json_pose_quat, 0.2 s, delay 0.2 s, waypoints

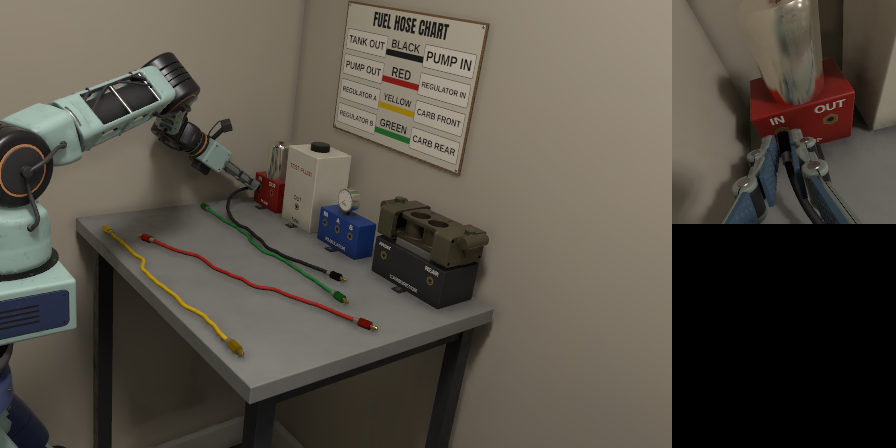R 725 443 66, 82 1 -57, 0 -100 -1, 14. Base. Camera -186 -954 580, 62 71 -34, 77 -62 12
{"arm": {"position": [0.725, 0.443, 0.066], "rotation": [0.005, -0.885, 0.001, -0.465], "gripper": 0.014}, "base": [0.000, 0.000, 0.000]}

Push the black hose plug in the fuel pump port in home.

{"arm": {"position": [0.738, 0.440, 0.067], "rotation": [0.085, -0.879, 0.043, -0.468], "gripper": 0.000}}
